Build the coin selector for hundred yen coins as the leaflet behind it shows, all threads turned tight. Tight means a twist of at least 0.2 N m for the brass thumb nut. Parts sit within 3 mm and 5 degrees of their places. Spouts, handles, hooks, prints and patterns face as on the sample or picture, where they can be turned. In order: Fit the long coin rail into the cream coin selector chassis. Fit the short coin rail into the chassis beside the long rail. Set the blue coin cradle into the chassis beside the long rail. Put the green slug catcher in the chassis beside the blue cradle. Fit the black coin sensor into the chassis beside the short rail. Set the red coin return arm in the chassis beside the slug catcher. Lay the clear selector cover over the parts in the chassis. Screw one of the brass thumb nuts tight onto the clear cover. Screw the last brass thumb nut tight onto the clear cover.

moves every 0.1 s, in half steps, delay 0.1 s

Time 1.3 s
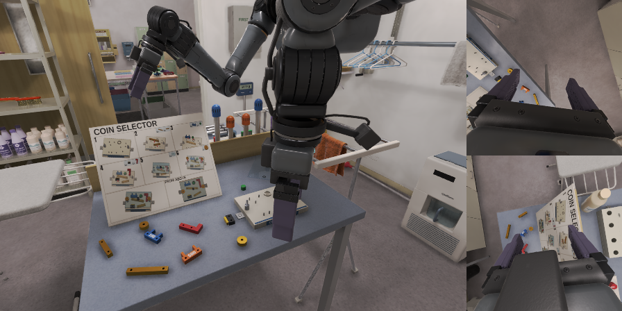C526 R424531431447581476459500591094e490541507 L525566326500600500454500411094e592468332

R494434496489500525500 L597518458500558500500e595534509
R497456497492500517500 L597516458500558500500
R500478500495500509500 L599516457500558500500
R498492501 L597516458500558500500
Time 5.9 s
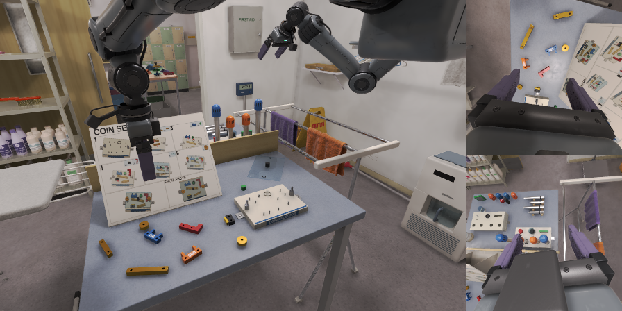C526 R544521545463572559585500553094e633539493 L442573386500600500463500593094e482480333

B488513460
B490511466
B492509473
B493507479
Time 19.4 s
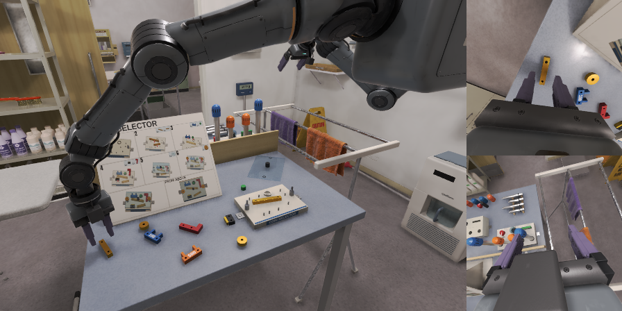C526 R564534544473572564592500539094e642552481 L404625377500600500571500570037e465507370

hold
L499508498
L499520498
L500536500
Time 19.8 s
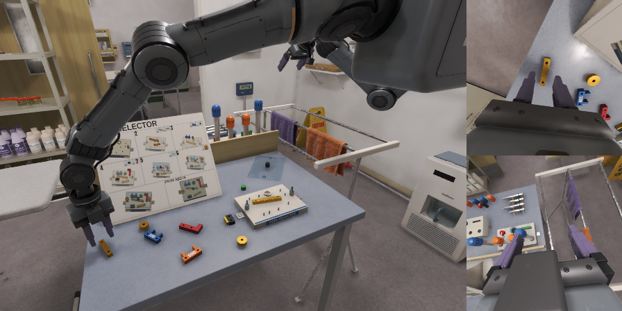C526 R564534544473572564592500539094e642552481 L404627376500600500571500570037e465509371

L501544502500498500485
L501540502
L500526500
L499512498
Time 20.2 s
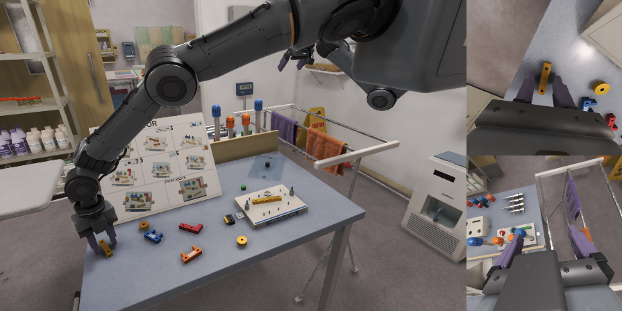C526 R564534544473572564592500539094e642552481 L404635377500600500571500571031e467517375

hold
hold
L498498501500500500478
hold
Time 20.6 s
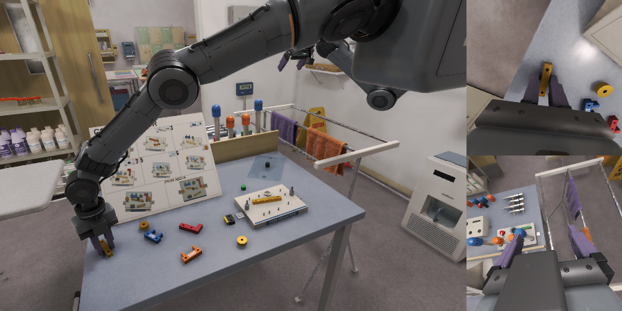C526 R564534544473572564592500539094e642552481 L404635377500600500571500571013e468519376

L500500500
hold
L500498500
L498488501
L500474500
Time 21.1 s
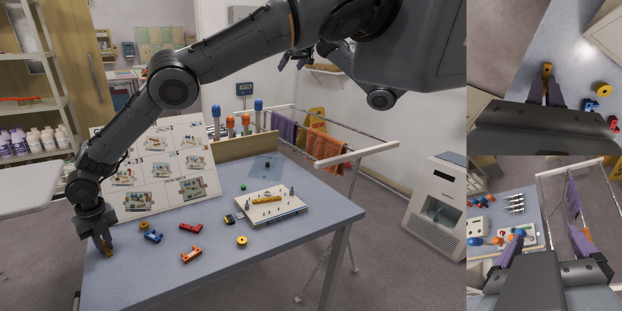C526 R564534544473572564592500539094e642552481 L404635377500600500571500571013e467517376

L504450500500498500500
L515430504500496500500
L542424509500488500500
L572434518499478498500
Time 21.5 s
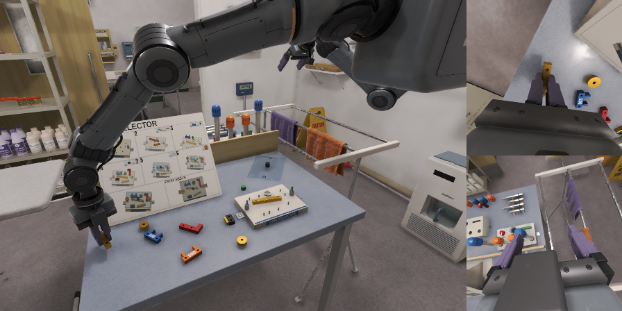C526 R564534544473572564592500539094e642552481 L406623377499600500569500573013e464500364

L593460525499472498500
L604484529501470497500
L609496531502468499500
L608500530500466500500
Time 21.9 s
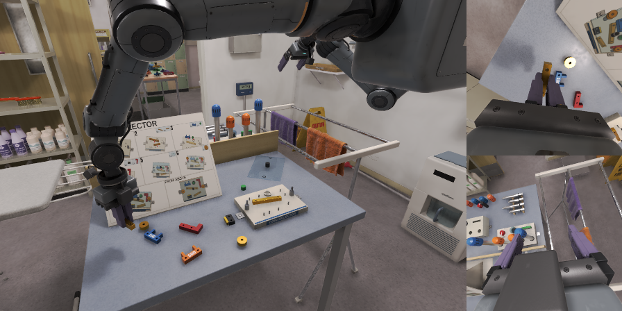C526 R564534544473572564592500539094e642552481 L427615383500600500552500585013e468491349

L608500530501466497500
L608500530501468497500
L607500528500468500500
L608502530500466500500
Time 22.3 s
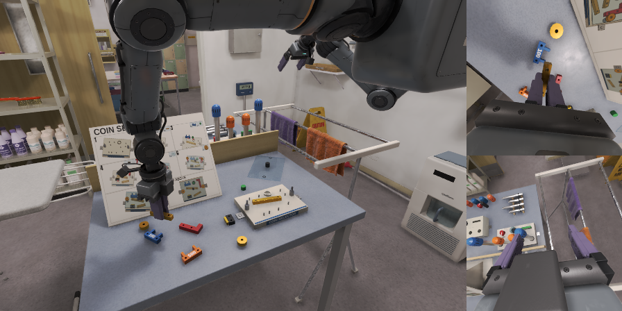C526 R564534544473572564592500539094e642552481 L450615390499600500529500596013e469488345

L608500530499466498500
L606500529501468497500
L606500529502468499500
L607500528500466500500
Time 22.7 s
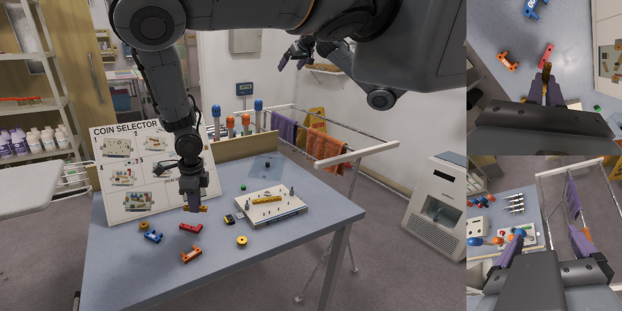C526 R564534544473572564592500539094e642552481 L471615395500600500507500600013e469489346

L608500530499466498500
L608500530499468498500
L606500529500468500500e484534565
L606500530500466500500e483538578
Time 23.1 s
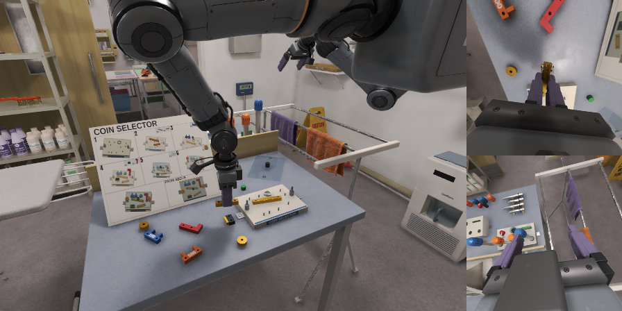C526 R564534544473572564592500539094e642552481 L498616403500600500479500598013e465496358

L605500531500466500500
L609502527499468498500
L608504530500468500500
L603510528500468500500e522570624
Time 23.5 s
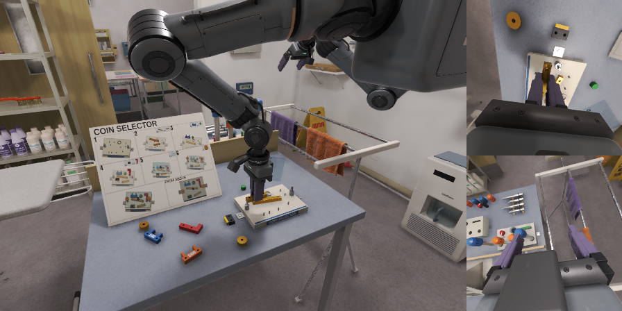C526 R564534544473572564592500539094e643552481 L521616409500600500456500590013e465509380

L588524524500472500500e528566608
L566536518499478498500e533558577
L537534509499486498500
L515526504500494500500
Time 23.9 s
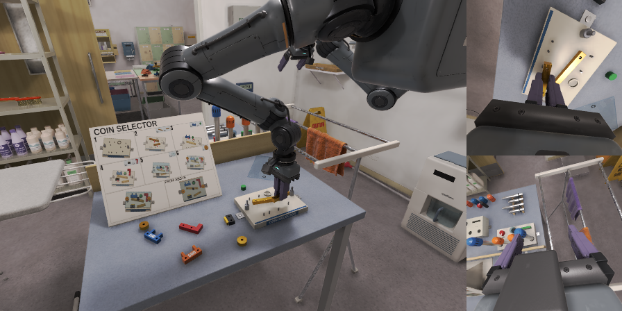C526 R564534544473572564592500539094e642552481 L537621414500600500441500581013e470519397

L503514501
L500504500
hold
hold
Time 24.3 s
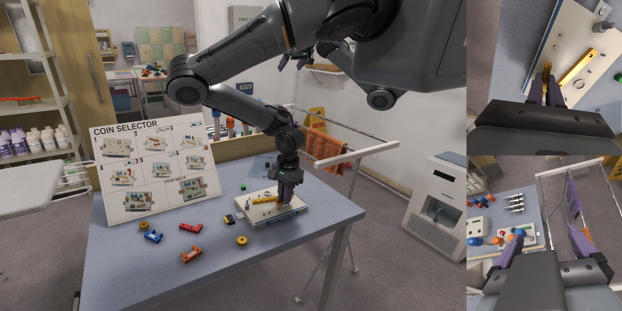C526 R564534544473572564592500539094e642552481 L540624414500600500439500579013e471522398

L500508500
L498518501
L498522501
L500518500
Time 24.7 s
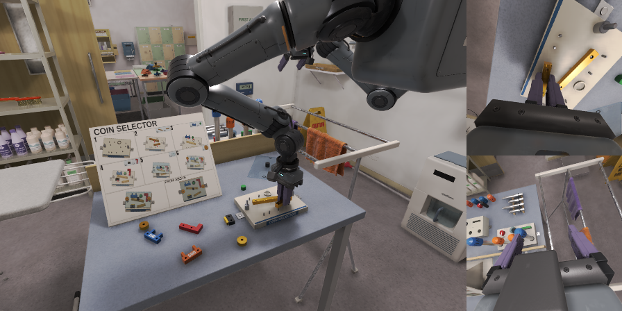C526 R564534544473572564592500539094e642552481 L539627415500600500439500579013e472524398

L500516500
L500514500
L500508500
L499504498500498500500
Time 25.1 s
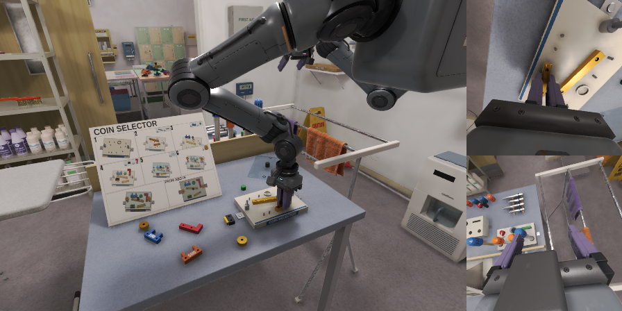C526 R564534544473572564592500539094e642552481 L539630415500600500439500579013e472525398

hold
hold
L500504500500500500511
hold
hold
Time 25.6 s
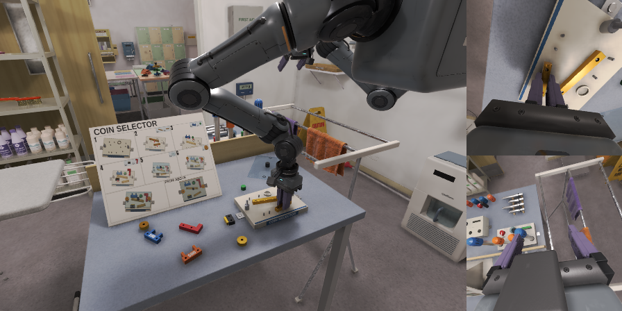C526 R564534544473572564592500539094e642552481 L539630415500600500438500579013e473525398

hold
hold
hold
L499498498
L499488498
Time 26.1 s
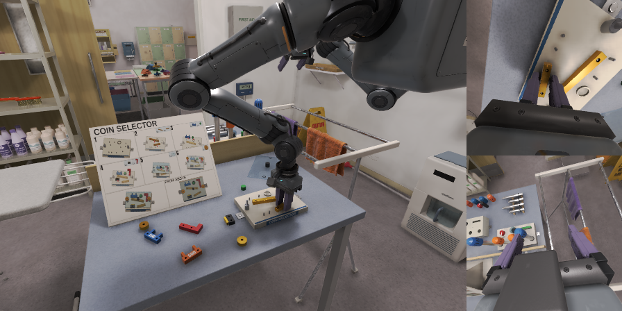C526 R564534544473572564592500539094e642552481 L539631415500600500438500579024e472525398

L500476500
L496456500
L486438498500498500504e482464495
L458438491500496500500
